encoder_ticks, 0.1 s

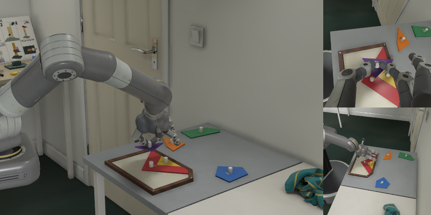R joints 67 50 70 115 -28 47 -7, 567 45 94, 13 58 -80, 99 -6 12, 8, tips 0 -16 175, 30 94 176, 0 15 177, -30 95 176. Torso joints 652. Camera -61 -1603 812, 36 88 -32, 93 -38 0
2814,2620,2849,3352,1730,2586,1964,8,0,-16,175,30,94,176,0,15,177,-30,95,176,652

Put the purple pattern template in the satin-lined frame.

2774,2648,2848,3314,1694,2665,1884,0,0,5,165,30,94,176,0,-17,161,-30,94,176,652
